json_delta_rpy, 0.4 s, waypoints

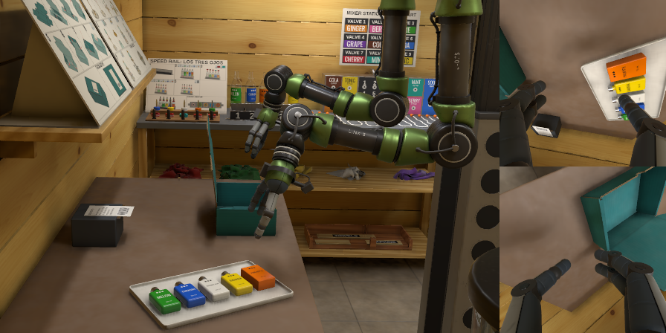R 441 -325 947, 40 38 -84, 22 85 48, 35, tips 0 -27 146, 12 25 147, -12 25 147. L 460 211 921, 37 -10 -93, 2 100 -10, 108, tips 0 63 145, 12 -61 147, -12 -62 147. Base. Camera 567 1576 1422, -6 -96 -27, -100 5 3

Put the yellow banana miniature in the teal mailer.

{"right": {"position": {"x": 0.3, "y": 0.1, "z": -0.1}, "thumb": {"thumb_x": 0.0, "thumb_y": 0.1, "thumb_z": 0.0}, "index": {"index_x": 0.0, "index_y": -0.8, "index_z": 0.2}, "middle": {"middle_x": 0.0, "middle_y": 0.7, "middle_z": -0.1}}, "left": {"position": {"x": 41.6, "y": 89.4, "z": -33.4}, "rotation": {"roll": 4.2, "pitch": 7.1, "yaw": 24.5}, "thumb": {"thumb_x": 0.0, "thumb_y": 0.4, "thumb_z": -0.1}, "index": {"index_x": 0.0, "index_y": -1.0, "index_z": -0.3}, "middle": {"middle_x": 0.0, "middle_y": 0.7, "middle_z": -0.7}}}
